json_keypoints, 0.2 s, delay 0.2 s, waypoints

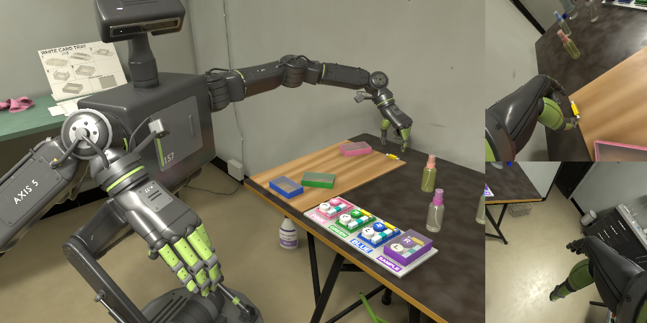R 381 -326 249, 0 0 -100, 100 0 0, 96, tips 15 -12 123, 21 106 124, 4 106 125, -13 107 122, -28 104 102. L 480 618 58, 0 -1 -100, -90 43 0, 36, tips 15 -12 124, 15 -82 125, 6 -44 74, -10 -40 66, -21 -39 59. Base. Camera 709 -628 620, -51 74 -44, 84 53 -8
{"right": {"points": [380.8, -326.4, 369.2, 322.6, -326.4, 249.3, 438.6, -326.4, 249.1], "thumb": [14.9, -12.0, 123.1], "index": [21.1, 105.6, 124.2], "middle": [3.9, 106.3, 125.3], "ring": [-12.6, 106.7, 121.6], "little": [-28.2, 104.3, 102.2]}, "left": {"points": [480.0, 618.5, 177.8, 454.4, 629.6, 57.8, 504.8, 605.9, 57.9], "thumb": [15.0, -11.9, 124.4], "index": [14.7, -81.8, 125.4], "middle": [6.1, -43.5, 74.0], "ring": [-10.1, -40.3, 65.7], "little": [-21.4, -39.1, 59.4]}, "base": [0.0, 0.0, 0.000]}

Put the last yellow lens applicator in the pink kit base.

{"right": {"points": [380.2, -326.9, 369.1, 322.1, -326.8, 249.2, 438.1, -326.8, 249.1]}, "left": {"points": [479.7, 622.9, 174.4, 454.0, 635.1, 54.5, 504.5, 610.7, 54.3], "thumb": [15.1, -11.7, 124.4], "index": [14.7, -82.0, 125.4], "middle": [6.1, -43.5, 73.5], "ring": [-10.0, -40.4, 65.3], "little": [-21.1, -39.0, 59.5]}, "base": [0.4, 0.1, 0.000]}
